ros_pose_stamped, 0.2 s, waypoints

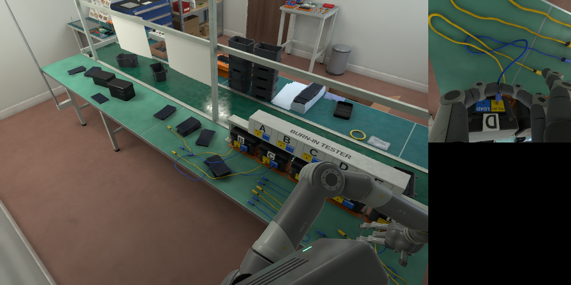R -210 -588 838, 19 -22 -96, 97 21 14, 0, tips 0 -13 158, 30 95 176, 0 8 160, -30 94 176. Base. Camera -42 220 1868, 49 -55 -68, -76 -65 -3
pose: {position: {x: -0.2103, y: -0.5881, z: 0.8375}, orientation: {x: 0.627, y: 0.765, z: -0.025, w: 0.142}}
gripper: {position: 0.0000}
thumb: {thumb_x: 0.0000, thumb_y: -0.0133, thumb_z: 0.1580}
index: {index_x: 0.0303, index_y: 0.0948, index_z: 0.1760}
middle: {middle_x: 0.0000, middle_y: 0.0078, middle_z: 0.1604}
ring: {ring_x: -0.0303, ring_y: 0.0943, ring_z: 0.1763}
base: {forward: 0.0000, left: 0.0000, turn_left: 0.000}

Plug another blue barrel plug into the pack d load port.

pose: {position: {x: -0.2271, y: -0.6088, z: 0.8076}, orientation: {x: 0.678, y: 0.720, z: -0.037, w: 0.140}}
gripper: {position: 0.0005}
thumb: {thumb_x: 0.0000, thumb_y: -0.0065, thumb_z: 0.1540}
index: {index_x: 0.0303, index_y: 0.0944, index_z: 0.1762}
middle: {middle_x: 0.0000, middle_y: -0.0037, middle_z: 0.1534}
ring: {ring_x: -0.0303, ring_y: 0.0952, ring_z: 0.1761}
